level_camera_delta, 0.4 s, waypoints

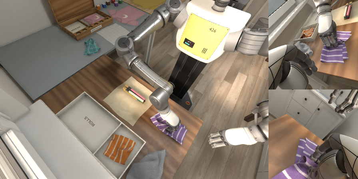R 253 755 267, 3 100 -2, 77 -4 -64, 0, tips 19 49 131, 25 65 135, 6 63 134, -11 60 131. L 443 641 158, 0 100 0, 100 0 10, 44, tips 14 -21 134, 25 -81 136, 6 -81 135, -11 -82 132. Base. Camera 774, 5 83 56, 100 -6 0

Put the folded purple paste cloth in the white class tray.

R500483500501500502500t501516492i497484494m500492497r500498499 L500500500500500500501t500500500i500500500m500500500r500500500 B500500500
